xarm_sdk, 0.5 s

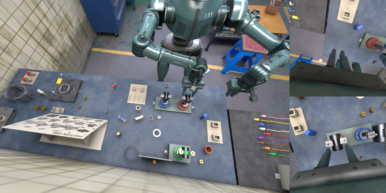R 461 24 977, 26 -2 -97, 0 -100 2, 46. L 460 242 1022, -1 1 -100, 0 -100 -1, 14. Base. Camera 827 -167 1697, -40 -9 -91, -13 99 -4
right.set_servo_cartesian([461.1, 23.7, 977.5, 179.0, -14.9, 0.4])
right.set_gripper_position(358)
left.set_servo_cartesian([459.9, 241.9, 1021.9, -179.4, 0.4, -0.1])
left.set_gripper_position(109)
base.move(0.0, 0.0, 0.0)

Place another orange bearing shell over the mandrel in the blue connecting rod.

right.set_servo_cartesian([498.5, -33.3, 1024.4, 175.1, -10.5, 20.6])
left.set_servo_cartesian([452.8, 222.2, 1026.0, -179.4, 0.4, 1.6])
base.move(0.1, -0.1, 0.0)
